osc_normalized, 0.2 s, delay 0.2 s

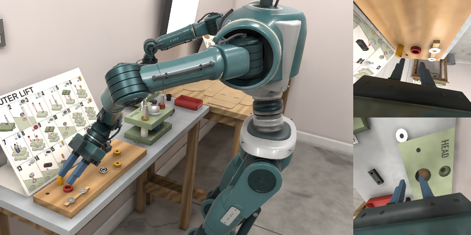R 512 -366 55, 0 0 -100, 98 -17 0, 35. L 491 371 48, 36 61 -70, -87 50 -1, 38. Base. Camera -30 1163 687, 23 -88 -43, -96 -28 7

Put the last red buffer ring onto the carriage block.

[0.000, 0.000, 0.000, 0.000, 0.000, 0.000, 0.36, -0.009, 0.000, -0.036, 0.005, -0.011, 0.002, 0.32, 0.000, 0.000, 0.000]
